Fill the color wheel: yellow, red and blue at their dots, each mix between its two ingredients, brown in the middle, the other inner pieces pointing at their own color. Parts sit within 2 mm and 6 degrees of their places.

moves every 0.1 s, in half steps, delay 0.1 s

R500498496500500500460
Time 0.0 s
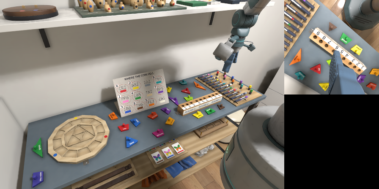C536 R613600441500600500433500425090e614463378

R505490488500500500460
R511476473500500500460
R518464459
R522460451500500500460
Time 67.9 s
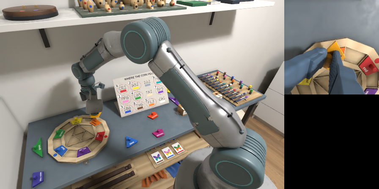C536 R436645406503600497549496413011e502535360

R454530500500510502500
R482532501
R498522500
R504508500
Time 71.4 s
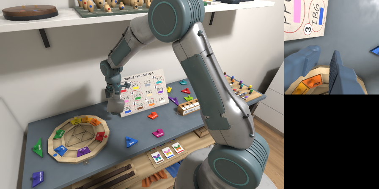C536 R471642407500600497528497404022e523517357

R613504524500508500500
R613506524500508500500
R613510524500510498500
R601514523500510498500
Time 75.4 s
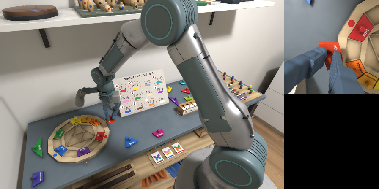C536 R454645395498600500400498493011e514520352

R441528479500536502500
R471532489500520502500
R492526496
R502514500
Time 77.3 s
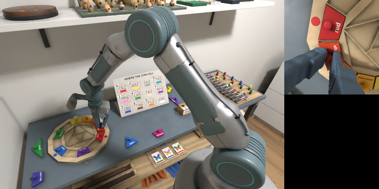C536 R446655393496600501401496510011e507526353

R502508500
R502504500
hold
hold
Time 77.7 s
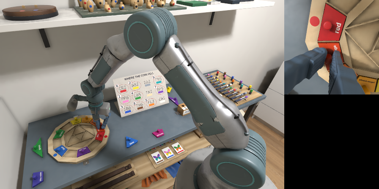C536 R446656393496600500401496510011e506527354

R502502500500500500511
hold
hold
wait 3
R502488498
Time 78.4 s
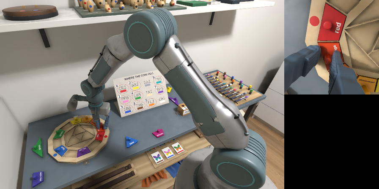C536 R446656393496600500401496510022e506527354

R502466498
R516448499500504500500
R544446496500508500500
R574458494500512500500
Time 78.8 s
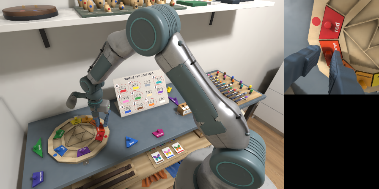C536 R447651393496600501401496511022e509524352

R596476493500514500500
R607490491500516498500
R609496491500520498500
R609496489500520498500
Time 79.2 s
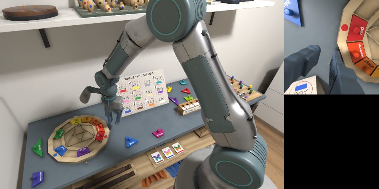C536 R465645392495600501402495521022e522514349

R611498489498520498500
R611498489498522498500
R611498491500522498500
R611498491500520498500
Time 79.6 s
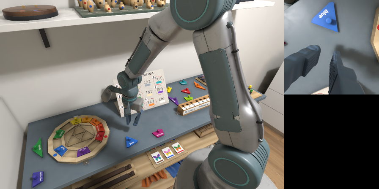C536 R491645390496600501408496538022e537506346

R609500489500518498500
R601504491500516498500
R584508492500512496500
R562514495500508496500
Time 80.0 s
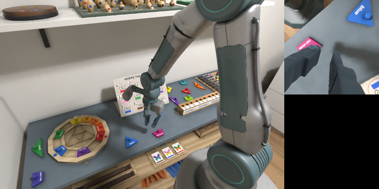C536 R511646388496600502413495548022e545503344

R538520496500506498500
R520516497
hold
R502500498
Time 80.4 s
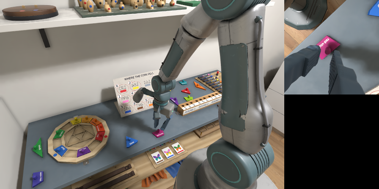C536 R520649388496600501415496553022e547503346

hold
hold
hold
hold
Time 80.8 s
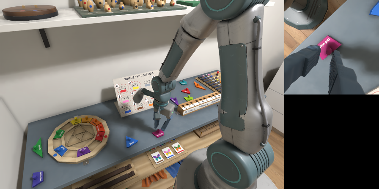C536 R520650388497600502415497553022e547503346

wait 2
R498516498
R496536498
R496542498
R498534498
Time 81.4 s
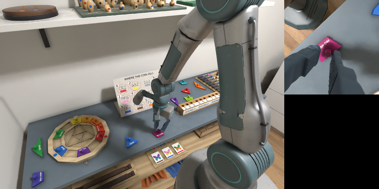C536 R520654388497600502415497553022e545505349

R502518498
hold
hold
hold
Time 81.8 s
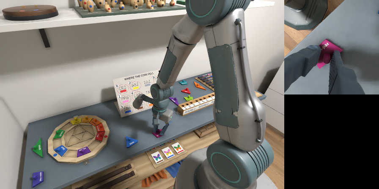C536 R520658388497600502415497552022e542507353

R500498498500500500487
hold
hold
hold
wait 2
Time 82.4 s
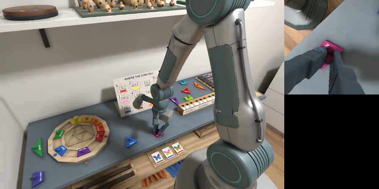C536 R520658388497600502415497552011e542507353

R500494498500500500497
R500474498
R498452498500494500500
R488444493500476500500
